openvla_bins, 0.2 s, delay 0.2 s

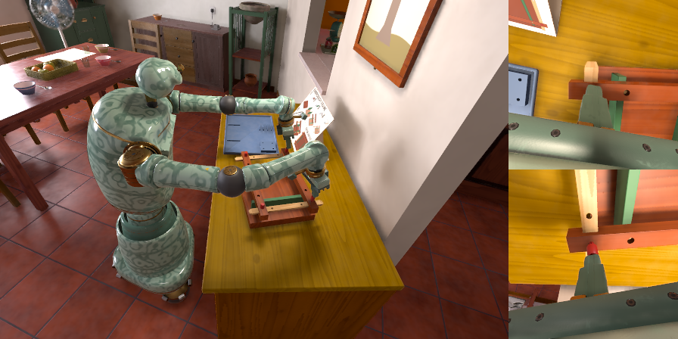R 233 92 981, 17 69 70, -38 -61 70, 0. L 164 -113 1222, 17 75 64, 4 64 -76, 0. Base. Camera 851, 6 -77 -64

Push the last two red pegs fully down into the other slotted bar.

128 132 131 128 128 128 0 128 132 131 128 128 128 0 128 128 128
